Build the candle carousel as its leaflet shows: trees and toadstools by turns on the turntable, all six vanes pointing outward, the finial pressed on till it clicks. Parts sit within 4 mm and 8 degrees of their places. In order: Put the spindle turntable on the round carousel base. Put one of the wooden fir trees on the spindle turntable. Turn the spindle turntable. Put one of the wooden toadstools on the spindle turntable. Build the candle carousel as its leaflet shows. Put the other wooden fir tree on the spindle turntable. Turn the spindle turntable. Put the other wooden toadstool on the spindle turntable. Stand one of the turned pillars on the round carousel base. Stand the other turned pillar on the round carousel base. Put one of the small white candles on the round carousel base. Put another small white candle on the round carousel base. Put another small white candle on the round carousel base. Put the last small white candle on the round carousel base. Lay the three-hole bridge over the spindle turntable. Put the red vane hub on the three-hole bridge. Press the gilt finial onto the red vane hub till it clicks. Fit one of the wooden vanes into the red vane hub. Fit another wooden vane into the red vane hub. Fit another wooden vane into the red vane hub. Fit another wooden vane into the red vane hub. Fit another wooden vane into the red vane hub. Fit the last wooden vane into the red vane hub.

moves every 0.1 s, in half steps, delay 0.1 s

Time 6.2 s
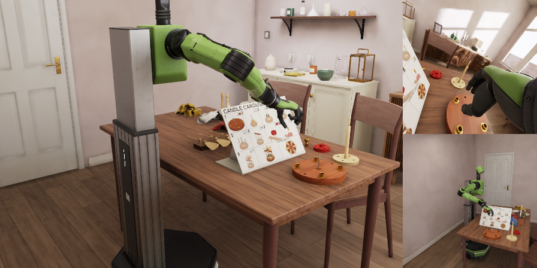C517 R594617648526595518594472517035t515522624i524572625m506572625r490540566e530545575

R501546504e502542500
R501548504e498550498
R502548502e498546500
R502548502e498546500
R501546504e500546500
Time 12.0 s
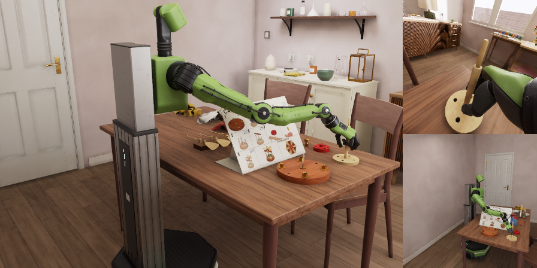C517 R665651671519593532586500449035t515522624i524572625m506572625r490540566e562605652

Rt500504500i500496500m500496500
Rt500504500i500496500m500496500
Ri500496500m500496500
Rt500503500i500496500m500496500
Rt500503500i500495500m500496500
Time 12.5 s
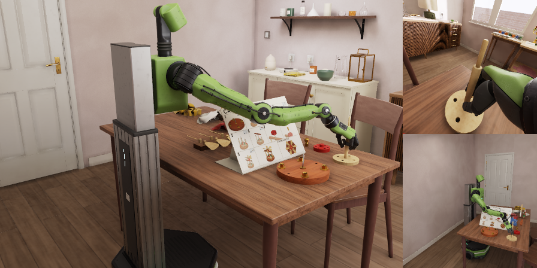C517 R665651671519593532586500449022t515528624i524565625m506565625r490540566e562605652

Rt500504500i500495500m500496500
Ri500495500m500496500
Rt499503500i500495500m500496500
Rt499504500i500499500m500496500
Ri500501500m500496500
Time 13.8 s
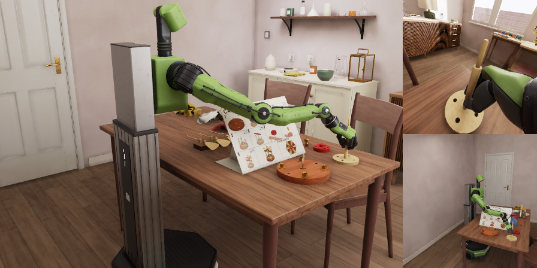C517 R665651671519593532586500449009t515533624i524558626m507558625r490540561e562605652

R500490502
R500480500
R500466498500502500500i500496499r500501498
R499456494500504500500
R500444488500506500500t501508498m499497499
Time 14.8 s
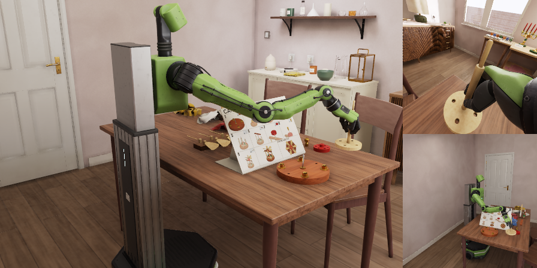C517 R665629665522593531581500442008t515534624i524558626m506557625r490542556e563603648

R494454483500506500500
R494464487
R497480492500502500500
hold
hold
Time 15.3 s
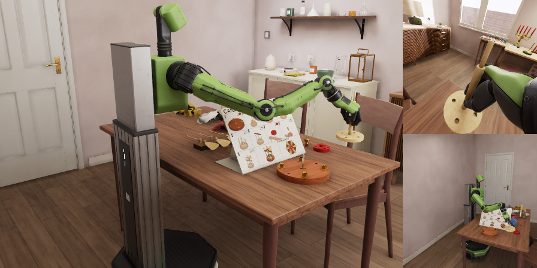C517 R664619661524593530579499439008t515534624i524558626m506557625r490543556e564600646

R500498500
B493500501
B482500503
B469500504
B458500505
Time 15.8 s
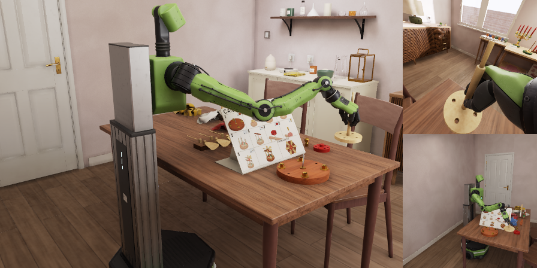C517 R661620661523593530580500439008t515534624i524558626m506557625r490543556e562600645

B448500507
B441500509
B437499510
B435499511
B436499510
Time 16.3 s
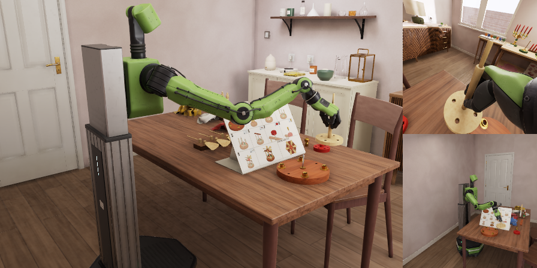C517 R635619651522593531581500442008t515534624i524558626m506557625r490543556e539600634

B440500508
B446500507
B455500507
B466500506
B479500504
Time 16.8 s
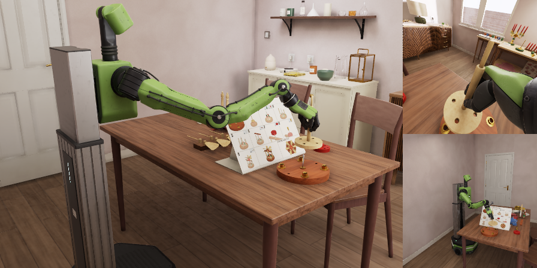C517 R611619641522592531583499444008t515534624i524558626m506557624r490543556e514600621

B491500502
hold
hold
hold
hold
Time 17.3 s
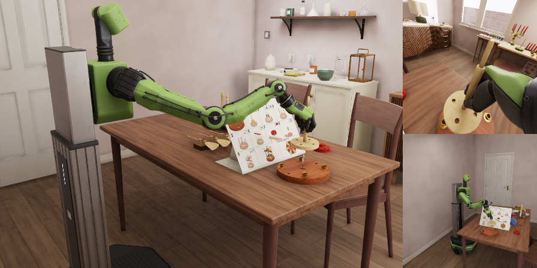C517 R608620641521593531583500445008t515534624i524558626m506557624r490543556e510600618

R501506494498498500500
R504518487496498501500
R500524482494500501500
R489522481
R485514482496502501500
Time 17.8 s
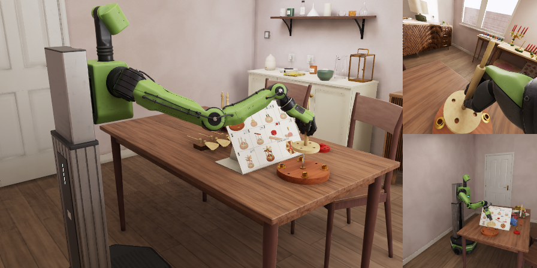C517 R608623638521594529584498445008t515534624i524558626m506557624r490543556e509601617

R486508486496502501500
hold
R498502498
hold
Rt500510497i499493498m500497499
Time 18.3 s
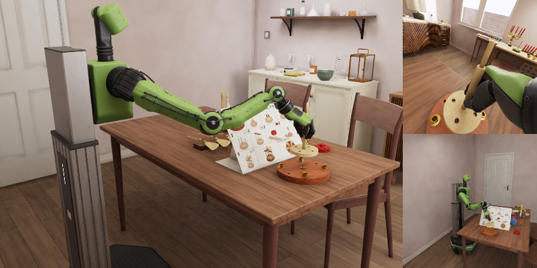C517 R606625635521594527583497444008t515534624i524558626m506557624r490543556e508605615

hold
R498498500
hold
hold
hold
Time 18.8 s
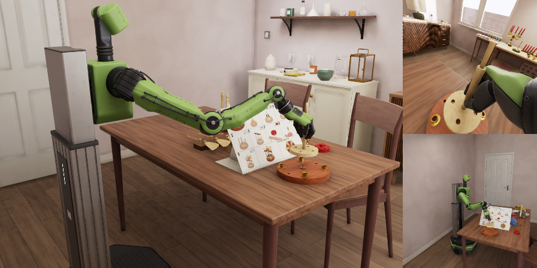C517 R606625635521594526583497444008t514534624i524557626m506558625r490543556e508605615

R498502498
R498506498498500500500
R498508498
R500508500t503510498i499494498
R500506502
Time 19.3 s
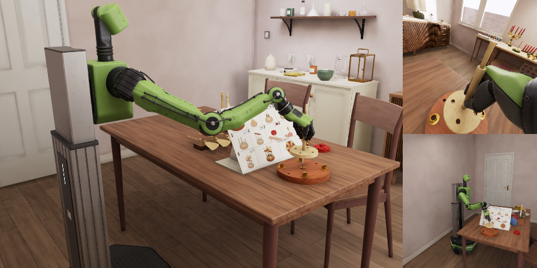C517 R606627635520594526583497445008t514534624i524557626m506558625r490543556e508605614

R498506502
R498506500
R500508500
R500510500
R500512500500500500500
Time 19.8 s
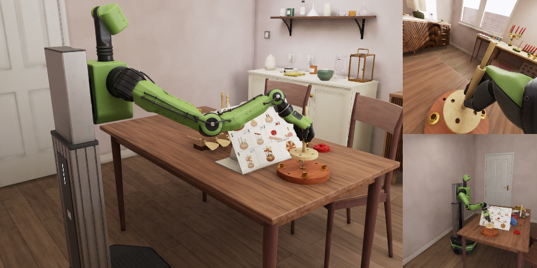C517 R606629635520594526583497445008t515535624i524558626m506557625r490543556e507606614

R500510500
R500510500
R498510500
R498510500
R500508500
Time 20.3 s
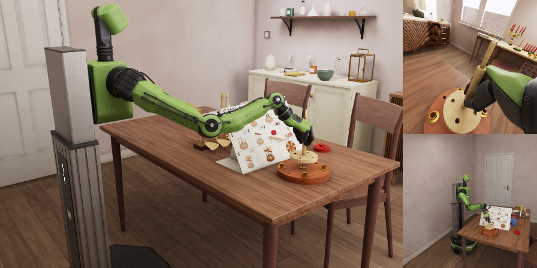C517 R606633635520594526583497445008t515535624i524558626m506557625r490543556e506607614

R500510500
R500510500
R500510500
R500510500
R500510500
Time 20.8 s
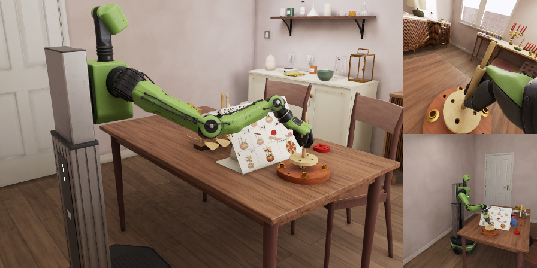C517 R606635635520594526583497445008t515535624i524558626m506557625r490543556e506608614

R500510500500498500500
R498510500
R498510500
R500510500
R500510500
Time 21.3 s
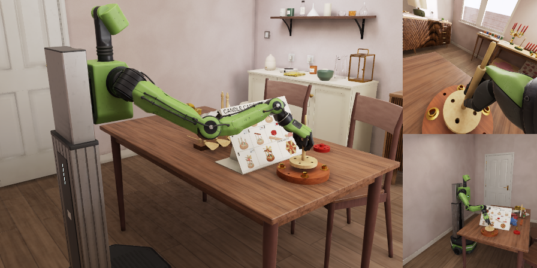C517 R606638635520594526584497445008t515535624i524558626m506557625r490543556e505609614

R500510500
R500508500
R500508500t503510497i498493497
R500510500
R500512500
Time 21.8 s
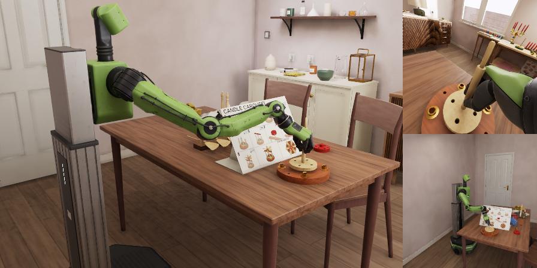C517 R606641635520594526584497445008t515535624i524558626m506557625r490543556e505610614

R500512500
R500510500
R500504500500498498500
hold
R500504498
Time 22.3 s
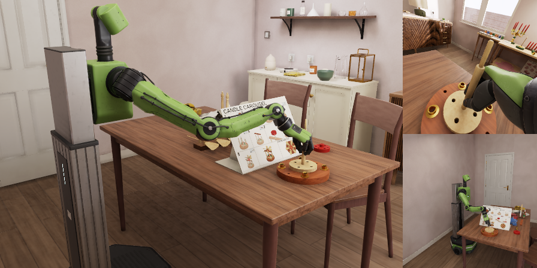C517 R606643635521594526584497446008t516534624i524558626m506557625r490543556e505610614

hold
R500500500
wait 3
Rt500508497i498493498m500498500
Rt500504499i499497499m500499500
Rt500499500i500501500m500501500
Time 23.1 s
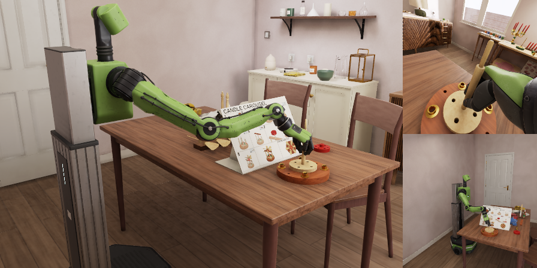C517 R606643635521594526584497446008t516534624i524558626m506557625r490543556e505610614

Rt500498500i500502500m500502500
Rt500497500i500503500m500503500
Rt500496500i500504500m500504500
Rt500491500i500510500m500510500r500498504
Rt500491500i500511500m500512500r500499505
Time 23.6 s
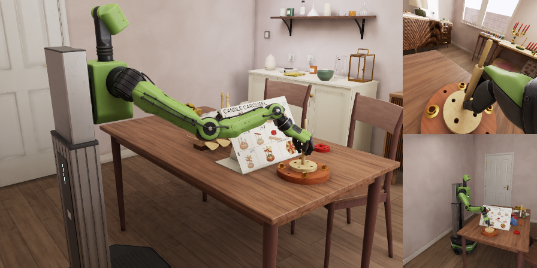C517 R606643635521594526584497446017t516530624i524563626m506561625r490543556e505610614

Rr500499505
Rr500499506
hold
Rr500499504
hold
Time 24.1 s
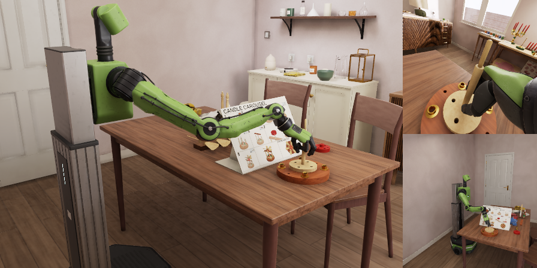C517 R606643635521594526584497446035t515522624i524573626m506572625r490540565e505610614

hold
R495494493500504500500t500503500i500496500m501498501
R488488483500508500500t500505500i500495500m501496501
R480476472500512500500t500501500i500498500m500498500
R479464466498514500500t500505499i499497499m500498499r500500499
R493450461498512502500t499501500i500499500m500498500r500501500
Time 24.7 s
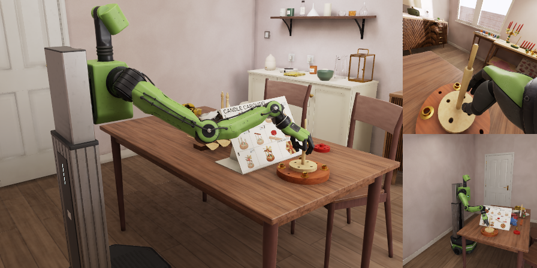C517 R603639630522594525581497441029t516525624i524569626m506569625r490540566e503612611

R511438458496508503500t500503499i500497499m500497499r500500499
R531424460492498503500t500506499i500496499m500496499r500500498
R541416458488490504500t500499500i500501500m499500500r500500501
R543410458486484504500i500502501m500501501r500500501
R535412457486482504500
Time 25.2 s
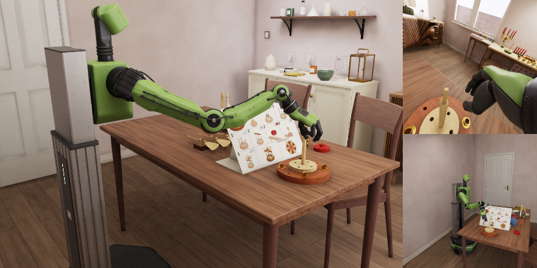C517 R609621620520596519581495441022t515529624i524566625m506566625r490540565e509601609

R525420460489482506500
R517432463491482505500
R510446470493484507500
R503460475495488507500
R500478488
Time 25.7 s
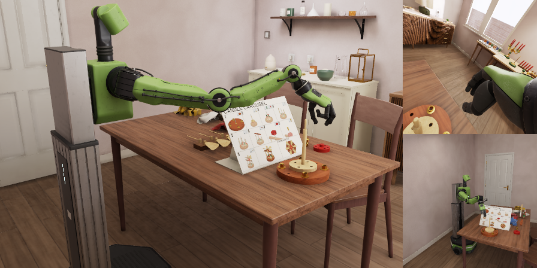C517 R615602609511599513590496456026t515526624i524567626m506567625r490540566e516578609

R499494496498498500500
hold
hold
hold
B502500505
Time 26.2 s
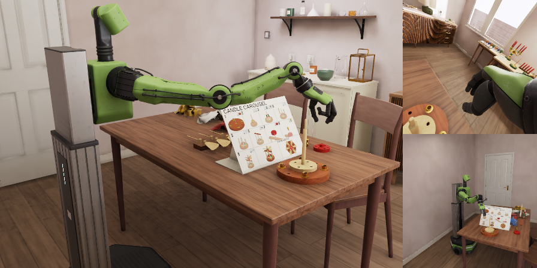C517 R615601609511599512590495457026t515526624i524567626m506567625r490540566e517577609

B506500515
B510500526
R503500508 B514500537
R501500508 B517501547
B521501556
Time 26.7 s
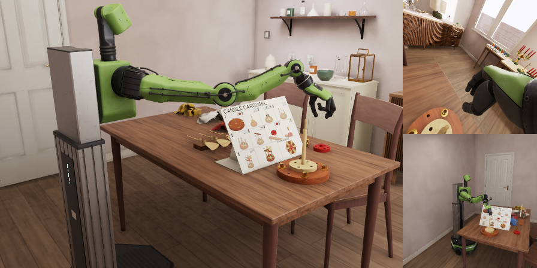C517 R620601631510599514594495465026t515526624i524567626m506567625r490540566e521577620

B524501562
R501500504 B526502568
B528502575
B530502578
R498500502500500500500 B531502579
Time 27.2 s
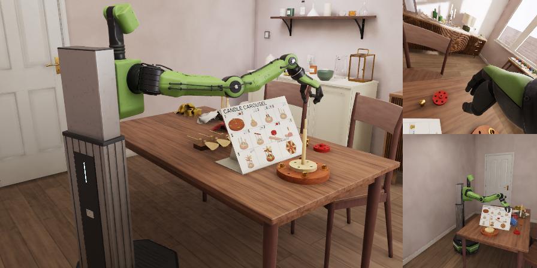C517 R625601704506599516600495493026t515526624i524567626m506567625r490540566e533577669

R498500502 B531502581
B531502581
B531502580
B529502576
B527502571
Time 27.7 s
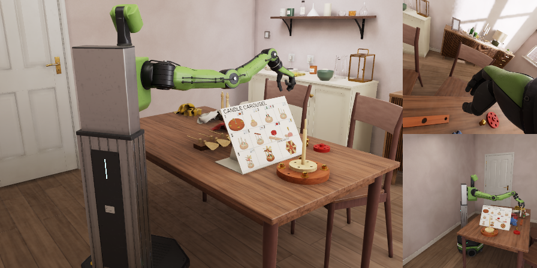C517 R610601773501599517598496519026t515526624i524567626m506567625r490540566e532577710

R500498498 B525502564
B522502556
R502498498 B518501548
B515501538
R501496496 B512501529
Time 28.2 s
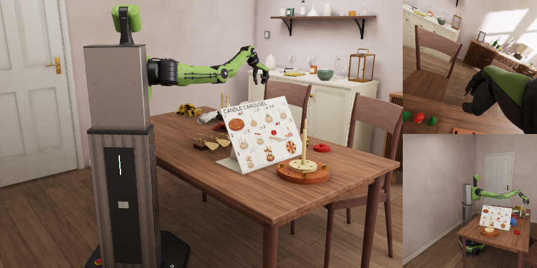C517 R585601825498599516592496540026t515526624i524567626m506567625r490540566e521577748

R501498496500500500500 B507501519
B503501509
R503498496
hold
hold
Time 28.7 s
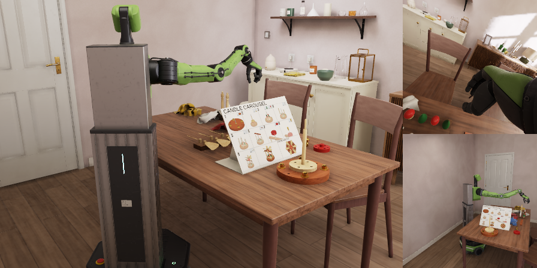C517 R579601834497599516590495544026t515526624i524567626m506567625r490540566e517577758

hold
B500500500
R500506498e500508500
R500520498e500522500
R500538500e500538500
